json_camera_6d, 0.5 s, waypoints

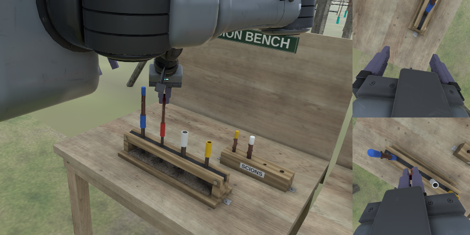R -38 -61 958, -7 63 77, 100 2 7, 10. L -253 -176 1094, 34 91 25, -39 38 -84, 94. Base. Camera 627, 6 -90 -43
{"right": {"position": [-0.038, -0.061, 0.958], "rotation": [-0.027, -0.777, 0.629, 0.997, 0.025, 0.073], "gripper": 0.010}, "left": {"position": [-0.253, -0.176, 1.094], "rotation": [0.855, -0.181, -0.486, -0.395, 0.380, -0.836], "gripper": 0.094}, "base": [0.000, 0.000, 0.000]}

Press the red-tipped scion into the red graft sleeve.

{"right": {"position": [-0.039, -0.064, 0.956], "rotation": [-0.030, -0.770, 0.638, 0.997, 0.022, 0.073], "gripper": 0.000}, "left": {"position": [-0.253, -0.176, 1.094], "rotation": [0.855, -0.181, -0.486, -0.395, 0.380, -0.837], "gripper": 0.094}, "base": [0.000, 0.000, 0.000]}
